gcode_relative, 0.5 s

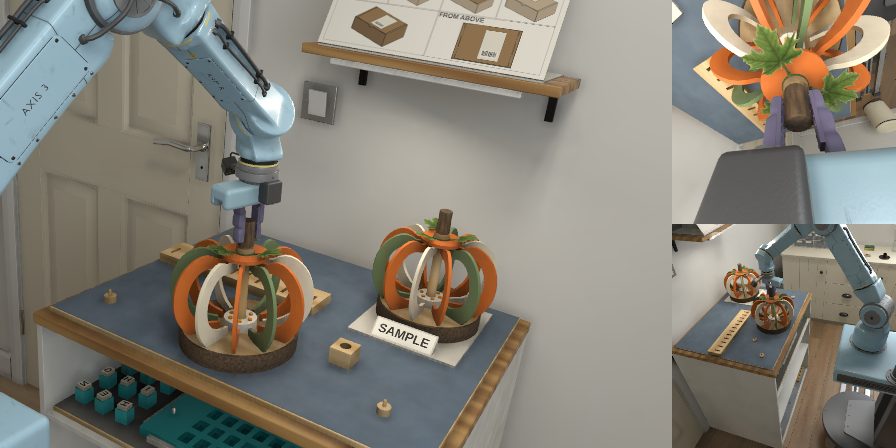R 583 -106 215, 0 -1 -100, -98 22 0, 25. Base. Camera -264 -664 610, 85 41 -34, 47 -87 12

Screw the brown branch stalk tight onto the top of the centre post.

G91 G1 X-6.8 Y-7.7 Z-0.3 A0.3 B-0.1 C-48.3 S19.2
